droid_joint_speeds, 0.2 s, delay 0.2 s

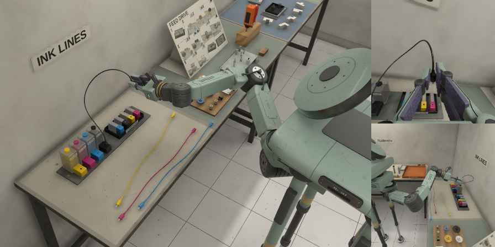R joints 41 107 -69 119 -137 84 65, 813 160 266, 96 4 -29, 11 -97 22, 11. Torso joints 592. Base. Camera -79 922 1192, 45 -56 -70, -74 -67 6

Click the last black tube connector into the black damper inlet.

[-0.42, -0.01, -0.73, -0.01, -0.50, 0.41, 1.02, 1.00, -0.007, 0.000, 0.000, 0.00]
